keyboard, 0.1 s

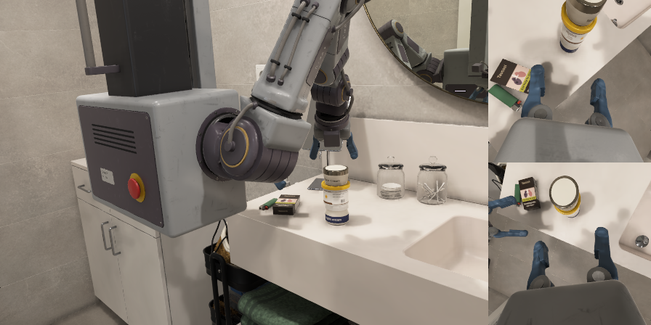R 181 232 929, 12 85 51, 97 0 -23, 72. L 70 319 1044, 75 65 -11, -14 -1 -99, 72. Base. Camera 437, -2 25 97, 100 7 0

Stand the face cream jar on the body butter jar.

esc
